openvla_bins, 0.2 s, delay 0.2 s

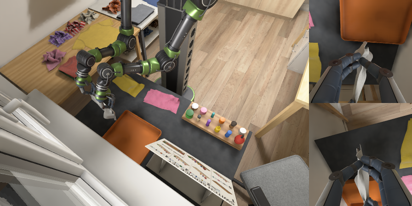R -400 -66 1058, 7 57 82, 68 -63 38, 0, tips 0 -3 145, 12 10 146, -12 8 148. L -268 18 996, 9 58 81, -58 69 -43, 0, tips 0 5 145, 12 -7 147, -12 -8 146. Base. Camera 1000, -7 -52 -85

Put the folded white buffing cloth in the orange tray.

139 139 120 124 127 126 0 128 128 128 128 128 128 128 128 128 140 138 120 122 128 125 0 128 128 128 128 128 128 128 128 128 128 128 128
